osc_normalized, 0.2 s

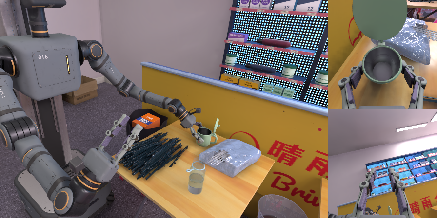R 674 -92 390, 15 70 69, 96 5 -26, 34. L 623 499 46, 76 22 -62, 27 -96 -1, 88. Camera 1024 -418 678, -53 72 -44, 79 62 5

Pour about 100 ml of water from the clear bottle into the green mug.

[0.000, 0.000, 0.000, 0.000, 0.000, 0.000, 0.35, 0.000, 0.000, 0.000, 0.000, 0.000, 0.000, -0.86]
